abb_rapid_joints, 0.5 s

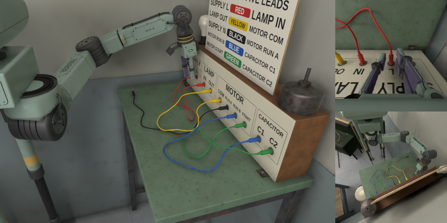R joints -75 100 73 76 -94 -97 -10, 740 354 92, 21 3 -98, -12 99 0, 27. Torso joints 567. Base. Camera 465 -607 504, 15 84 -52, 98 -17 1
MoveAbsJ [-75.5,100.5,72.7,76.3,-94.1,-96.9,-10.0], vmax, fine, tool0;
g_MoveTo 26.8;
Set_torso [566.8];
Set_base [0.0,0.0,0.0];

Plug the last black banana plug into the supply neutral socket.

MoveAbsJ [-82.1,103.2,70.0,84.2,-96.4,-99.8,-24.5], vmax, fine, tool0;
